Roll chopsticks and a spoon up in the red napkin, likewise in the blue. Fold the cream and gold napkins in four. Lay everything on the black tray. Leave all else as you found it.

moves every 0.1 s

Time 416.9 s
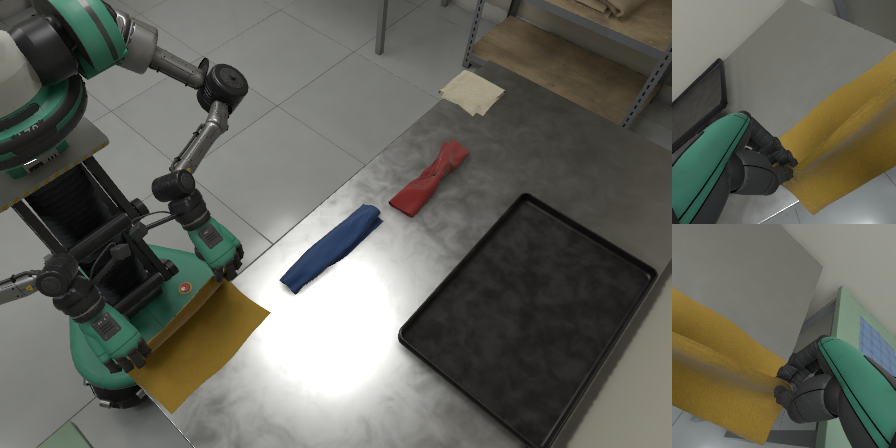C554 R407736343497600502574504432000t516547621i522557626m504553624r488550621l473552610e305693339 L442737385498600502426497568000t512456624i522450625m505448627r487453622l472452609e435699486

R515510486505500505500 L515509487505500505500
R515515486506500505500 L516513486506500506500
R514517486505501505500 L515516487505500506500
R513518488504501505500 L513517489504500506500
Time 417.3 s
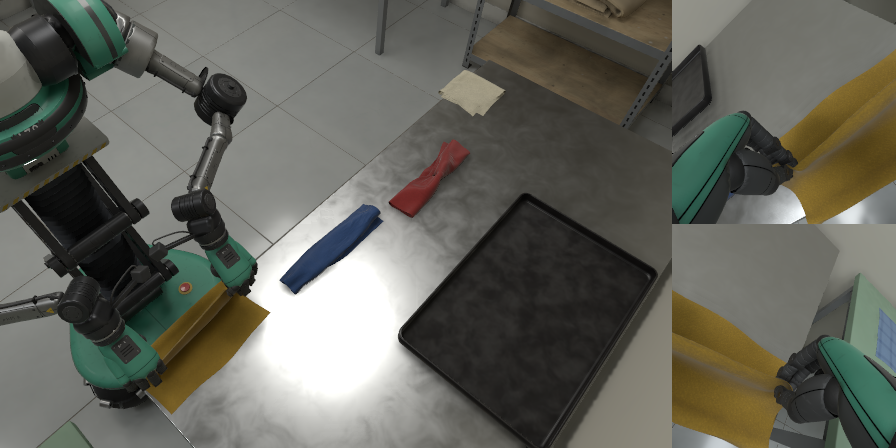C554 R413742337489599510572515433000t516547621i522557626m504553624r488550621l473552610e313694340 L447744380489599510427485567000t512455624i522450625m505448627r487453622l472452609e435699478

R510516491503500504500 L510515492504500504500
R507514493503500503500e511498502 L507512494503500502500
R504512495502500502500 L505510495502500502500
R504511496501500502500 L504510496501500502500
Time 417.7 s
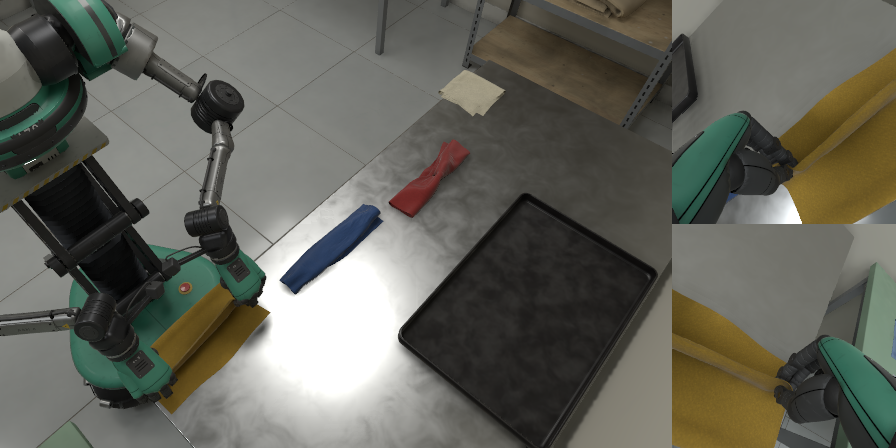C554 R416748335484598514572521434000t516547621i522557626m504553624r488550621l473552610e319693342 L450749378484598515428478566000t512455624i522450625m505448627r487453622l472452609e434699473

R503509497501500501500 L504509498501500501500
R502507498 L502507499
R500504499500500500500 L501504499
L500502500500500500500
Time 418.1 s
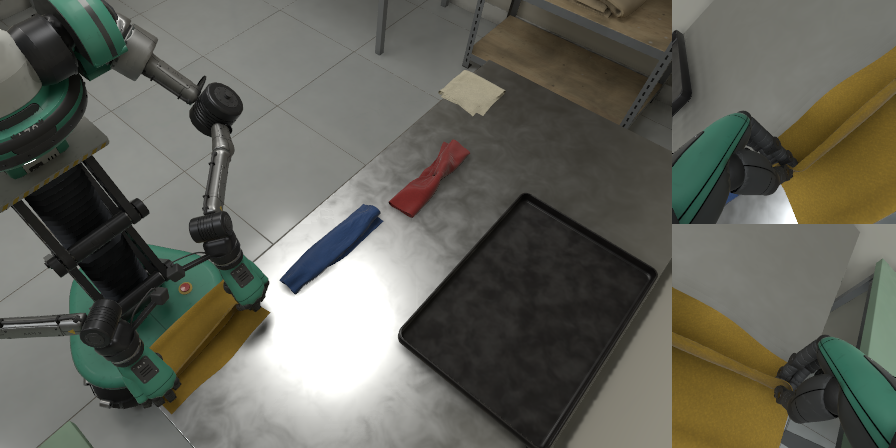C554 R416751334483597515572523434000t516547621i522557626m504553624r488550621l473552610e321694343 L451752377484597515428478566000t512455624i522450625m505448627r487453622l472452609e433700471

hold
R500500500
Lm500511494
R501500499t502512495i499487495m500497499r500501500l500501500 L501499500t505481491i498512495m500507495r500497500l500497501
R501499498t500499500i499495498m500502500r500505501l500505500 L502499499t504493497i499504498m500504497r500496500l500496501
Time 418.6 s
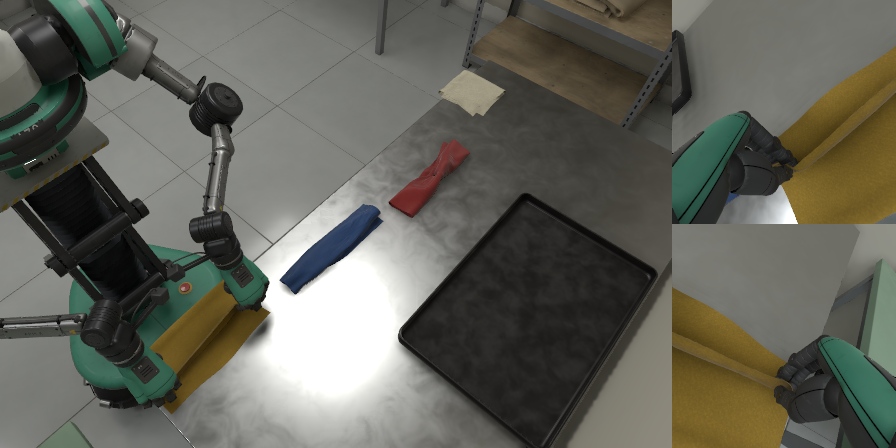C554 R417751334483597515572522434000t516547621i522557626m504554624r488551621l473553609e321694343 L451752377484597515428477566000t512455623i523450626m503447627r487452622l472450609e433700471

R502499497499500499500t499488503i499502499m500506501r500509500l500508500 L502499498499500499500t503507501i499491501m501496498r500489501l500491500
R503499497t499488503i499500499m500505501r500507500l500505500 L502500497t504504501i498498499m501501498r500496500l500496500
R503500498499500498500t500484503i500505500m500507501r500507500l500506500 L503500497498500498500t504510501i498493499m501497498r500493499l500494500
R504499497498500497500t500494501i500503500m500503500r500503500 L504499496497500498500t502505501i499497500m500498500r500498499e503498501
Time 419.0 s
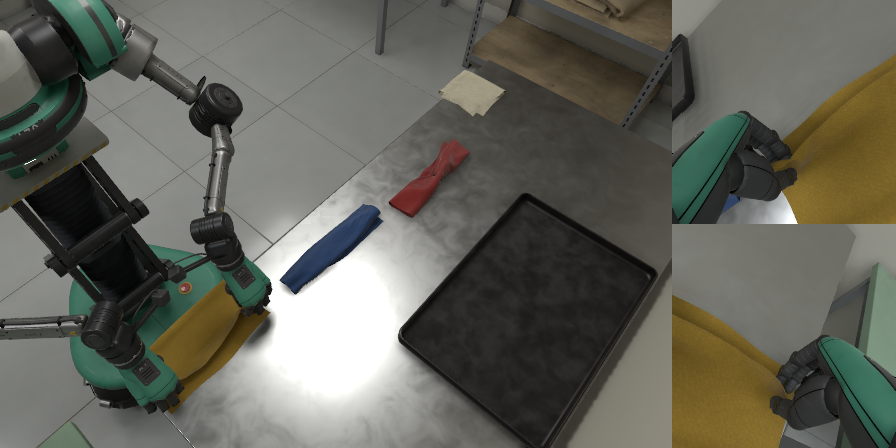C554 R418751332486598513572520434013t515532625i521560625m504561625r488561622l473561609e321694343 L453752376486598513428481566003t515462624i520444625m504444625r487444621l472443609e433700471

R504500496497500497500t500494500i500506500m500505500r500506500l500507500 L504499496497500497500t500508500i500492500m500492500r500493500l500494500
R505499496496500497500t500499500i500502500m500502500r500502500l500504500 L505499496497500496500t499503500i501497500m500497500r500497500
R506499495496500496500t500495500i500506500m500505500r500506500l500506500 L505499495496500496500t499507500i501493500m500493500r500492500l500492500
R506499495497500496500t500498500i500502500m500502500r500502500l500503500 L506499494496500496500t500502500i500498500m500498500r500497500l500496500
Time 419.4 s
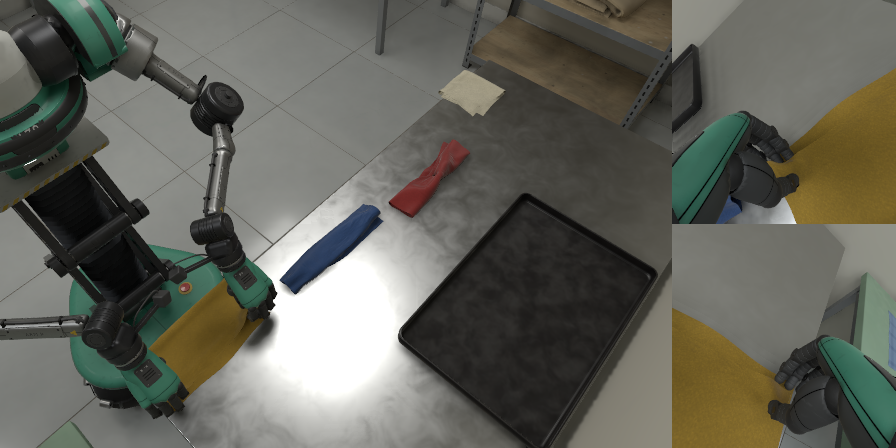C554 R421751330491599508573512433022t515528625i521565625m504565625r488566621l472568610e321695343 L455752373491599508427488567017t515469624i521437625m504438625r487437621l472435609e433699471

R506500494497500496500t500496500i500504500m500504500r500505500l500504500 L506499493497500497500t500507500i500493500m500493500r500493500l500493500
R507499493497499496500t500498500r500502500 L507499492497500497500t500502500i500498500m500498500r500498500l500498500
R508498493497498497500t500496500i500504500m500504500r500503500l500503500 L508498492496500496500t500506500i500495500m500494500r500495500l501494500
R508496492496497497500t500498500i500502500m500502500 L508496492496500496500t500502500i500498500m500498500r500498500l501498500
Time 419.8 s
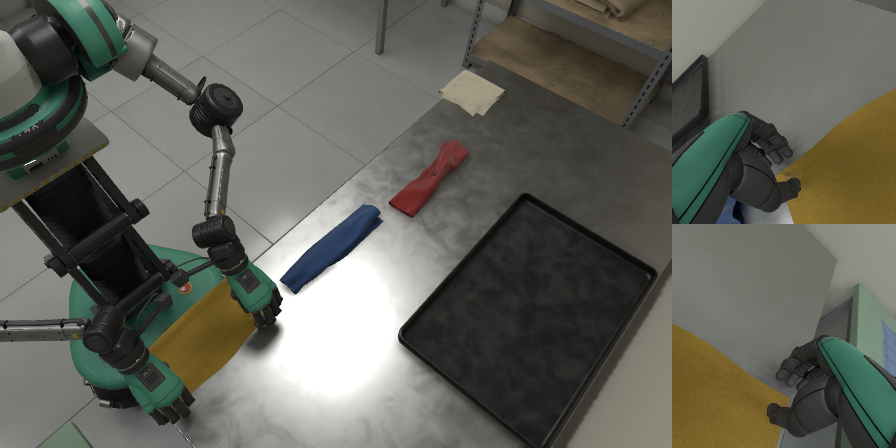C554 R424751327496600504575506434029t515525624i521569625m504569625r488569621l472571610e322695343 L459751370496600503427495568027t515474624i521432625m504432625r487432622l472429610e433699470

R507495494496496496500t500497500i500503500m500503500r500503500l500503500 L506495494497500497500t500504500i500496500m500496500r500496500l500496500
R504494496497495496500 L505494497497500497500t500503500
R500492498497494496500 L505492501497500497500
R496489499497492495500t500498500i500501500m500501500r500501500l500501500 L504488504497500497500
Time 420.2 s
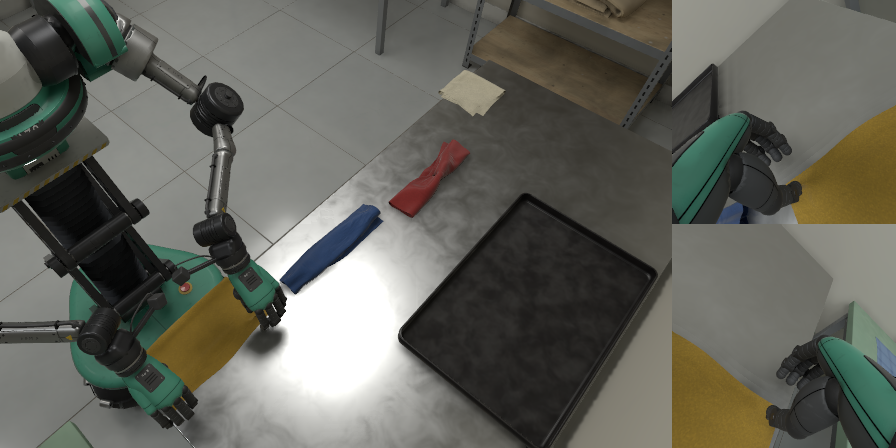C554 R425748325502600498580498440033t515523624i521571625m504571625r488572622l472574610e320694342 L461748369501600499427501568032t515477624i521429625m504430625r487429622l472427610e433699471

R493484499497490494500r500501500 L504482506498500497500
R491480498497488495500i500501500m500501500r500501500l500501500 L504478508498500497500
R489480497497486495500e476488489 L505475510498500498500
R489481497497484494500t500499500i500501500m500501500r500501500l500501500 L505476511498500498500
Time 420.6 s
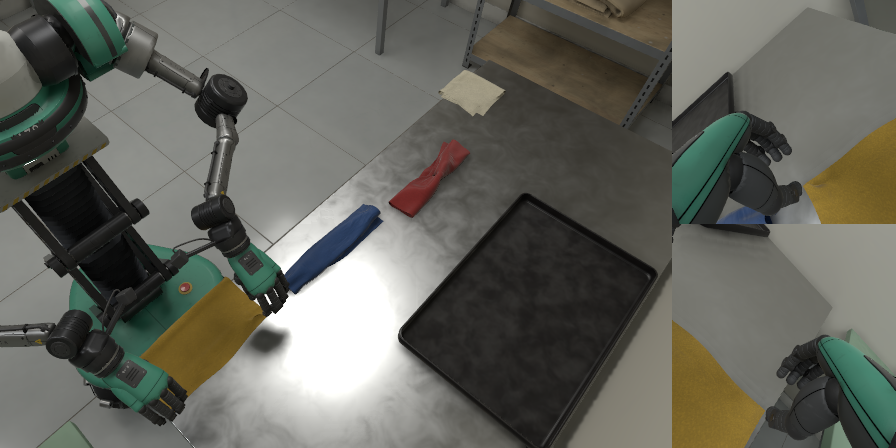C554 R422740324510599495590488457036t515522624i521572625m504572625r488573622l472574610e311691338 L463738372504600496427506568033t515477624i521429625m504429625r487429622l472427610e436697476

R489485498498484495500 L506477511
R489490498499485495500t500498500i500502500m500502500r500502500l500502500 L506480512499500499500
R490495499499485495500i500501500m500501500 L506484512499500499500
R491498499499485496500t501498500i500502500m500502500r500502500l500502500 L506487513499500498500e505492515
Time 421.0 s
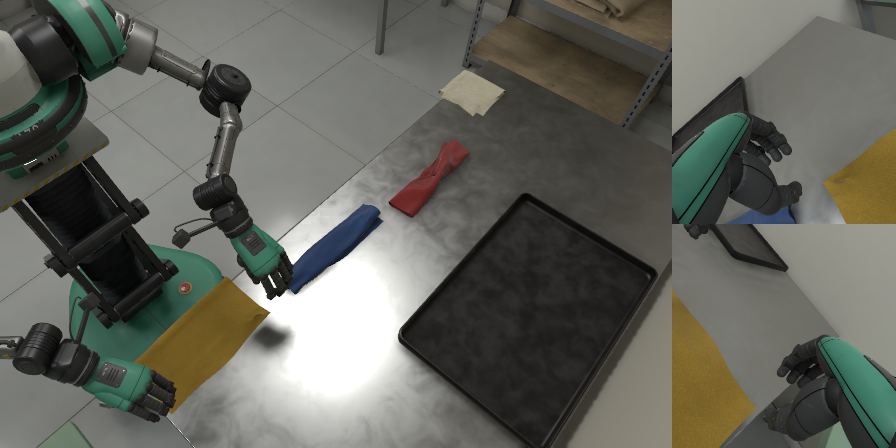C554 R418736323519598496596481479039t514520624i521574625m504574625r488575622l472576610e301687335 L466731377507600494427509568033t515477624i521429625m504429625r487429622l472427610e438695481

R491500500500486496500m500501500 L505488516499500498500
R491500500500486496500t500498500m500502500r500501500l500502500 L504487518498500499500
R490502501500485496500i500501500m500501500r500501500 L503488520499500499500
R490501501501485495500t500498500i500502500m500502500r500502500l500502500 L503489521499500499500
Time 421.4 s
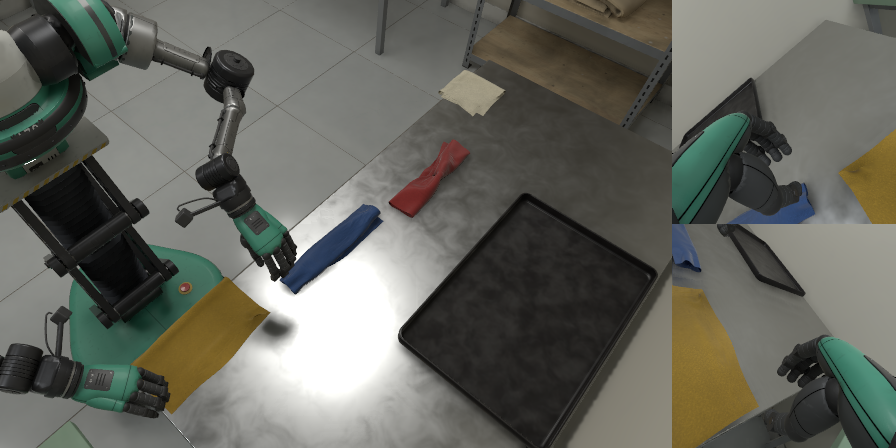C554 R414736324524597500597476498042t515518624i521575625m504576625r488576622l472578610e296684334 L468726384509599492427512567033t515477624i521429625m504429625r487429622l472427610e439692489

R489502501501485495500m500501500 L502490523499500499500
R490502502501485495500t500498500i500502500m500502500r500502500l500502500 L502490524499500499500
R490503503501485495500m500501500 L503490527499500499500
R490503504501484495500t500498500i500501500m500502500r500502500 L502491529499500499500
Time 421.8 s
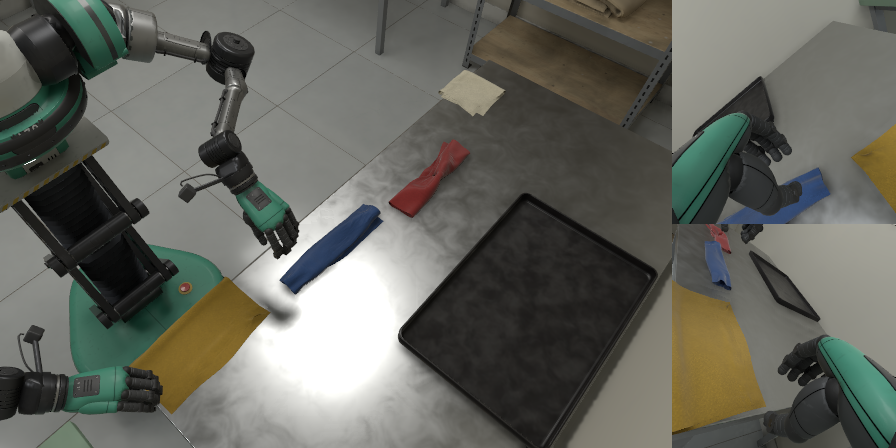C554 R410737325532595508592467521046t515516624i521578625m504578625r487578622l472580610e293686336 L469721396511599490427515567033t515477624i521429625m504429625r487429622l472427610e439688501

R490504504501484495500i500501500m500501500r500501500 L501492530
R490505504501484495500t500498500i500502500m500502500r500502500l500502500 L501493531500500499500
R490507504502484495500m500501500r500501500 L501494532
R489508505502484495500t500498500i500502500m500502500r500502500 L501496533
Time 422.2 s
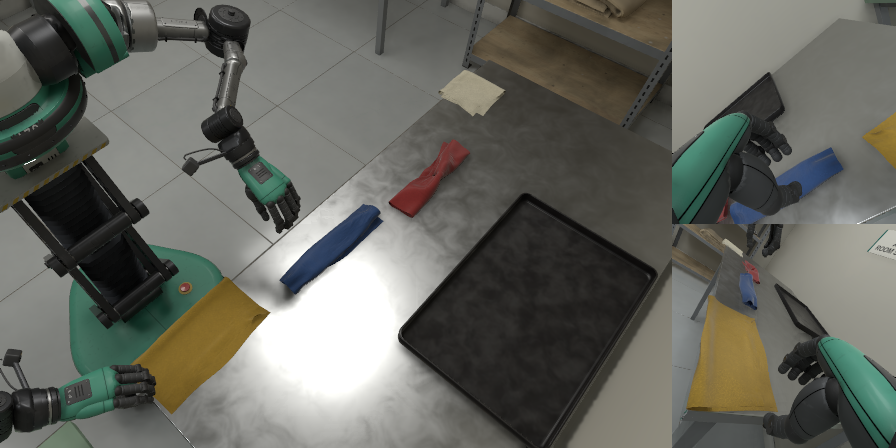C554 R405740327536592519582460541050t515514624i521579625m504579625r487580622l472582610e294691338 L469718410512599489428516567033t515477624i521429625m504429625r487429622l472427610e437680515

R489509506502484495500m500501500r500501500e510506502 L501497535500500500500
R491509505502484496500 L500498534
R495505503501490497500 L500499521
R498502501 L500500507500500500500
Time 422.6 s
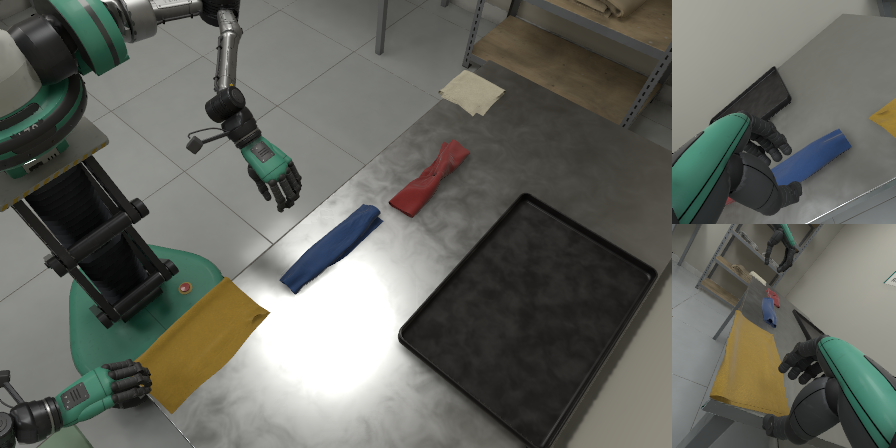C554 R402742329537589527571454554052t515513624i521580625m504580625r487581622l472582610e299693339 L470717421513599489428517567033t515477624i521429625m504429625r487429622l472427610e434667527

hold
hold
R501505501500497500500t500498500i500502500m500502500r500502500l500502500
R501510503500494500500r500503500l500503500
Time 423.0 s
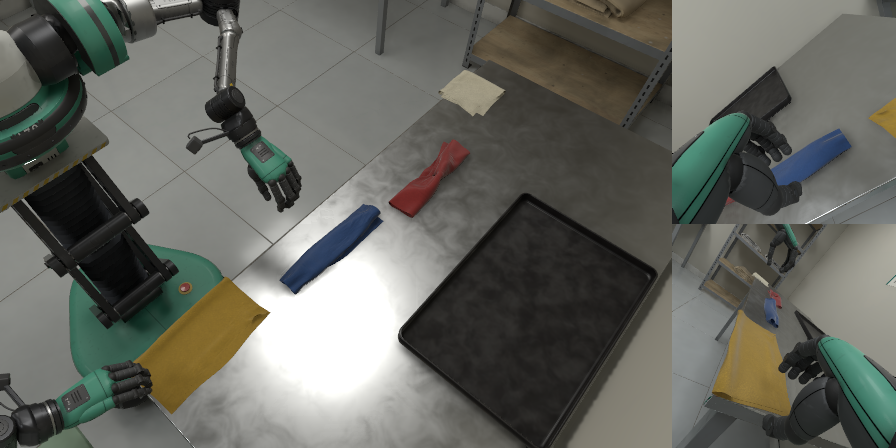C554 R402744329536589529569454556054t515512624i521581625m504581625r487582622l472584610e300694339 L469717421513599489428517567033t515477624i521429625m504429625r487429622l472427610e434666527

R502512505501493500500t500497500i500503500m500503500r500503500l501503500
R502512504501494500500
R502511503500494500500t500497500i500503500m500503500r500502500l500502500
R501511502500495500500r500502500
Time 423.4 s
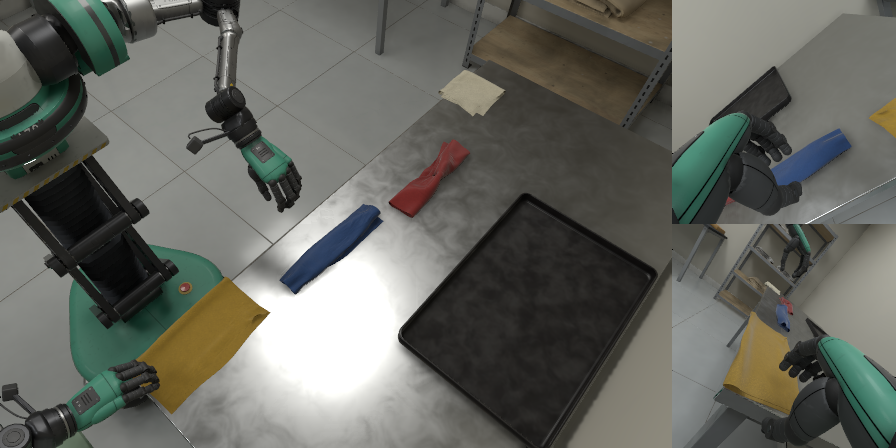C554 R403749331533589532563454562060t515509624i521584625m504584625r487585622l472587610e306695341 L470717421513599489428517567033t515477624i521429625m504429625r487429622l472427610e434666527

R501511502500496500500t500497500i500503500m500503500r500503500l500503500
R501512502500497500500
R502512502
R502512501500499500500
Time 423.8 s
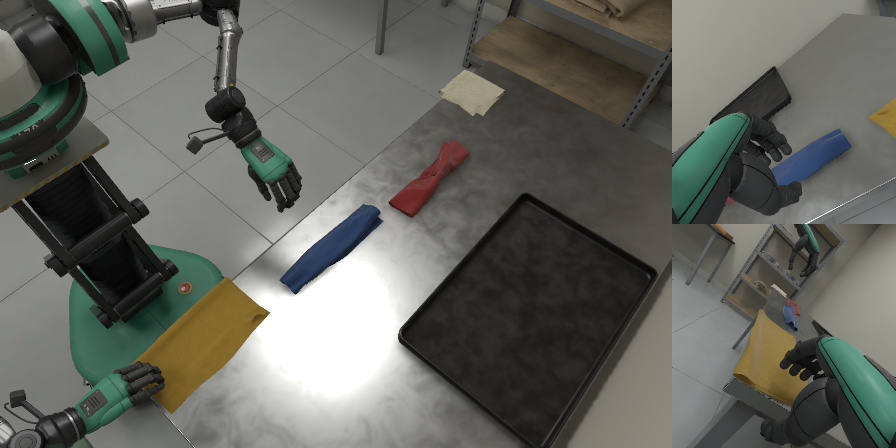C554 R403755332532588534561453564064t514507624i521587625m504587625r487587622l473588610e311697342 L470717421513599489428517567033t515477624i521429625m504429625r487429622l472427610e434666527

R501511501500499500500
R500510500500499500500
R500508500
R500507500
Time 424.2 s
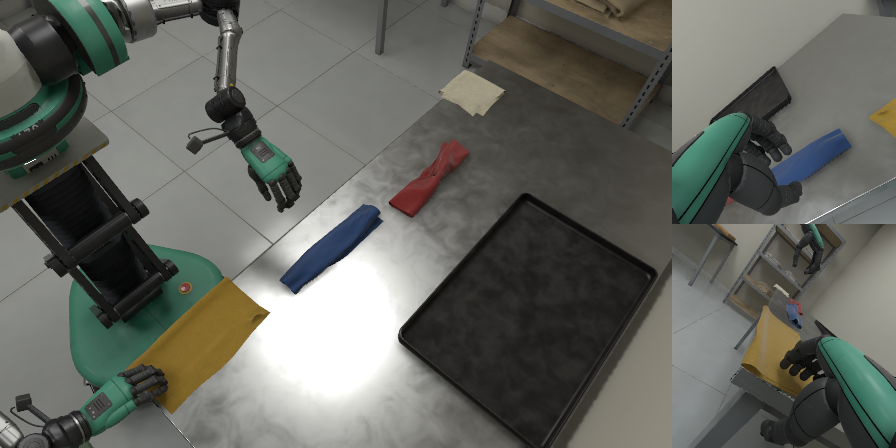C554 R404759332532588535560453565064t514507624i521587625m504587625r487587622l473587610e315698344 L470717421513599489428517567033t515477624i521429625m504429625r487429622l472427610e434666527

R500506500
R500504500
R500503500
hold
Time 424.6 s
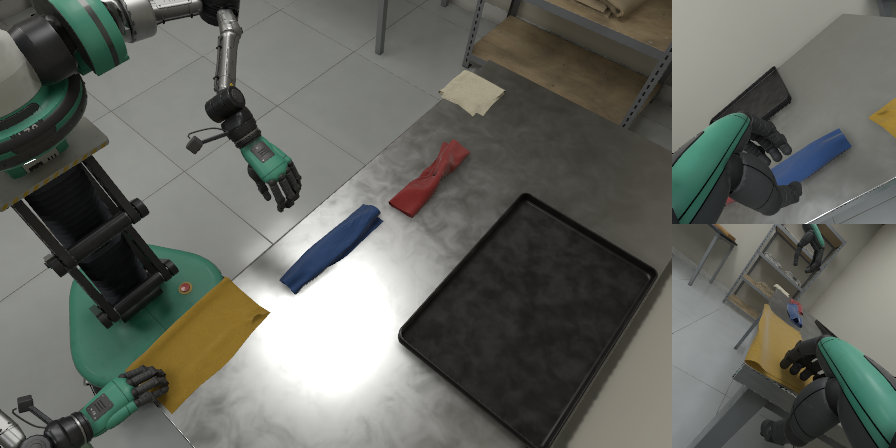C554 R404760332532588535560453565065t514507624i521587625m504588625r487587622l473587610e316698344 L469717421513599489428517567033t515477624i521429625m504429625r487429622l472427610e434666527

R500502500m500498500
Ri499499500
Rt501501500i499498500m500497500r500499500l500501499
R499502499500500500500t501504500i500497500m500499500r500495500l500496499
R498502498t500502500m500498500r500498500l500502499
R497502498500500500500t500503500i500497500r500496500l499498499
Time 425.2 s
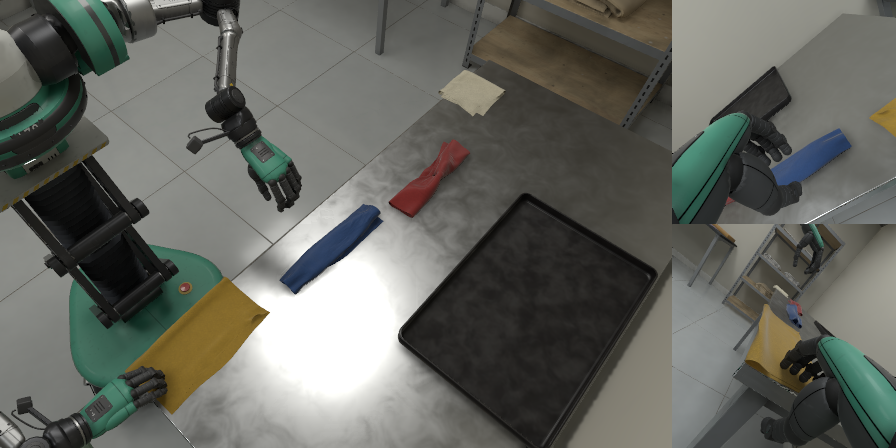C554 R403760332533588535559452564063t515509624i521587625m504588625r487584622l473586609e317698344 L470717421513599489428517567033t515477624i521429625m504429625r487429622l472427610e434666527

R497501498500500500500t500510499i500493500m500496500r500497500l499498500
R497501498501500499500t500503500i500495500m500495500r500498500l500498500
R496501498t500503500i500494500m500495500r500497500l500497500
R496501498502500499500i500494500m500495500
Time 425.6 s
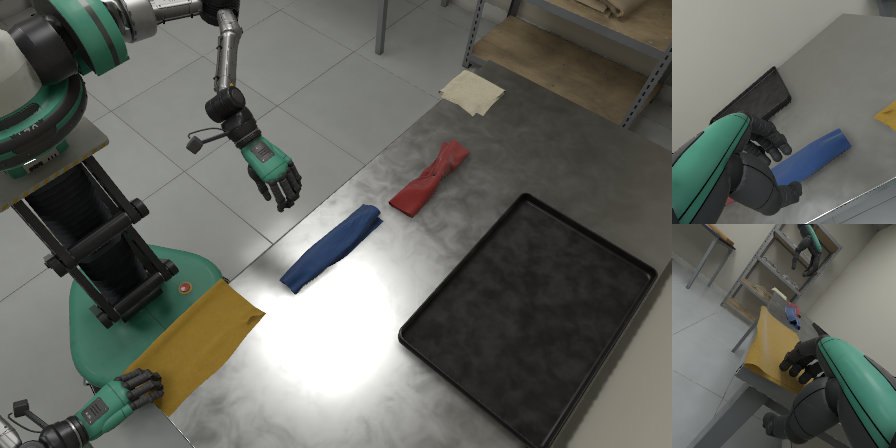C554 R402760331534587537559450564054t515515624i521583625m504584625r487580622l472582609e317698344 L470717421513599489428517567033t515477624i521429625m504429625r487429622l472427610e434666527

R497501498502500499500t500504500m500495500r500495500l500496500
R497501498502500499500i500495500m500495500r500496500l500496500
R496501498502500498500t500504500i500495500m500493500r500495500l500496500
R496500497502500498500t500503500i500495500m500495500r500496500l500496500
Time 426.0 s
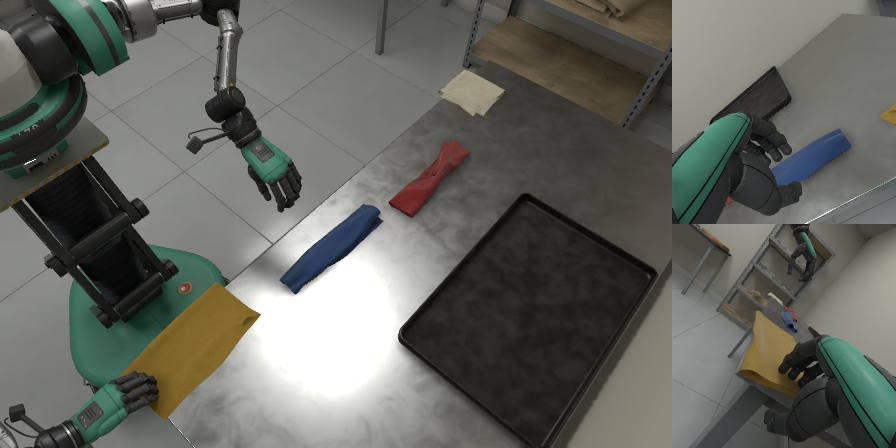C554 R401759330537584540557446562045t515519624i521578625m504580625r487575622l472577609e318699345 L470717421513599489428517567033t515477624i521429625m504429625r487429622l472427610e434666527

R496500498502500498500t500503500i500493500m500493500r500495500l500496500
R496500497503500498500t500503500i500495500r500495500l500496500
R496500498503500498500t500503500i500495500m500495500l500496500
R498500499502500498500t500504500i500495500m500494500
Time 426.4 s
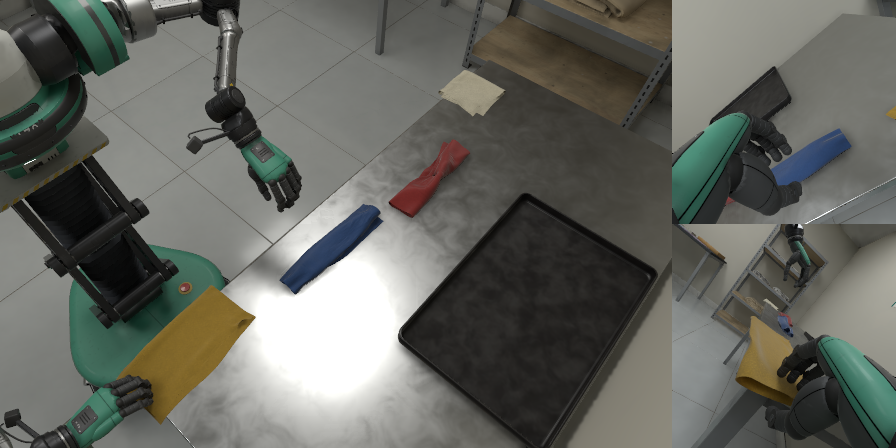C554 R400759329540581543555441560036t515522624i521573625m504574626r487569622l472572609e319698345 L470717421513599489428517567033t515477624i521429625m504429625r487429622l472427610e434666527

Ri500495500m500494500
Rt500506499i500497499m500497499r500498500l500497500
Rt500501500i500498500m500497499r500501500l501500500
Rt500506499i500496499m500497499r500496500l500496500
Rt501513497i500492499m501495499
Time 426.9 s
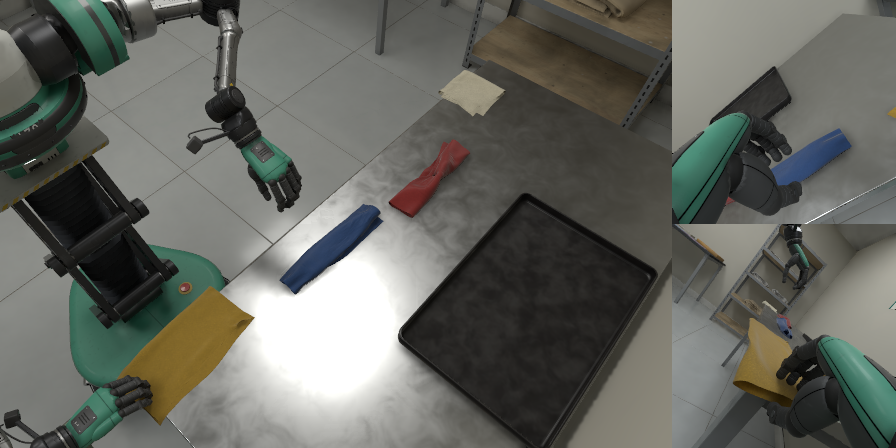C554 R400759329540580543554441559029t515527624i521570625m504571625r487568622l473570609e320698345 L470717421513599489428517567033t515477624i521429625m504429625r487429622l472427610e434666527

Rt499500500i500499500m500499500r500499500l500499500
Rt499493501m500498500r500503500l500504500
R499502499r500504500l500504500
hold
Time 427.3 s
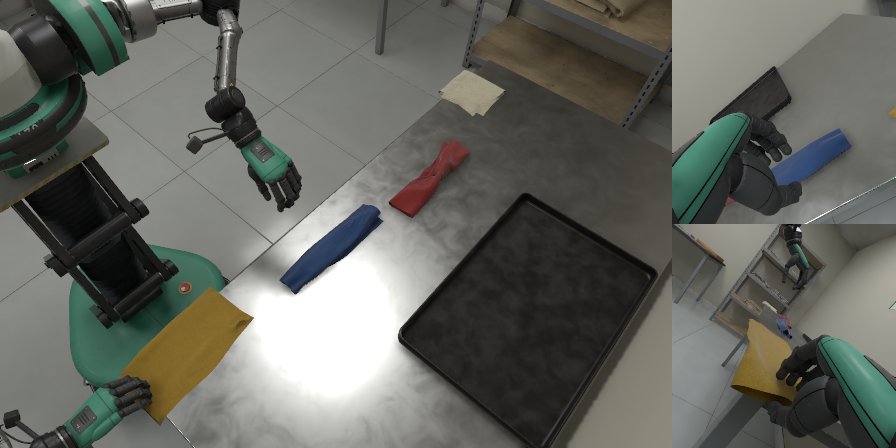C554 R400759329541580544554441559029t515526624i521570625m504571625r487569622l472571609e320698345 L470717421513599489428517567033t515477624i521429625m504429625r487429622l472427610e434666527

Rm500497500
Rt500498500i500501500m500498500r500502500l500502500
R500500500
R500498499501500500500t501497501i500502501m501500500r500503500l500503500
R500499499502500499500t501496500i500503500m501502499r500503500l500503500
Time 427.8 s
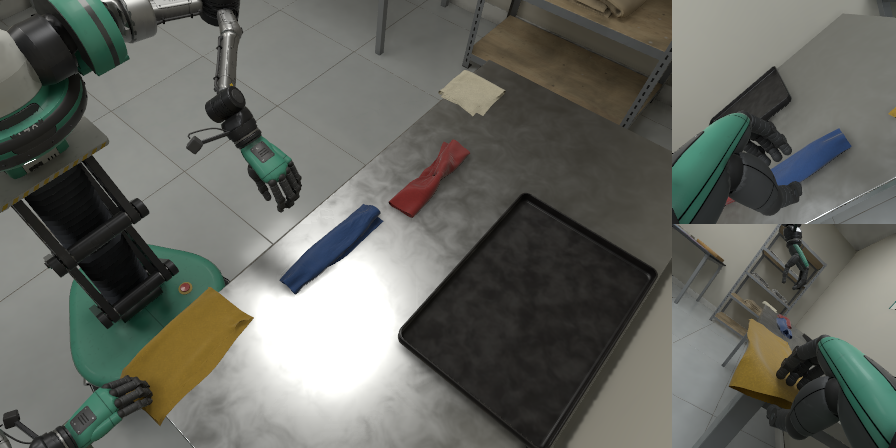C554 R399758329540580544554440559033t515523624i521571626m504570626r487572622l472573609e320698345 L470717421513599489428517567033t515477624i521429625m504429625r487429622l472427610e434666527

R501501501503500497500t500498500i500502500m500502500r500502500l500502500
R502502502503500497500t500496500i500504500m500505500r500504500l500504500
R503501503502500498500
R504501505t500497500m500503500
